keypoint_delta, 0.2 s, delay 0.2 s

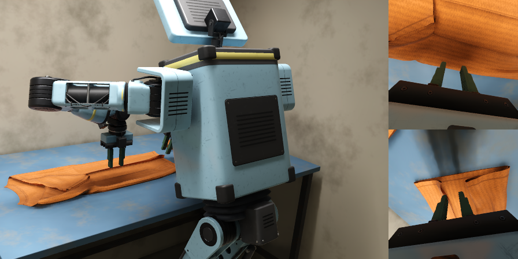R -79 568 1668, -27 96 8, 61 23 -75, 26. L -253 548 1398, -1 100 0, 77 1 63, 34. Base. Camera 1437, 2 27 96, 100 -8 0

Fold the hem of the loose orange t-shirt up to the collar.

R509492491498503491517503497 L499491546497500511490500505 B500500500
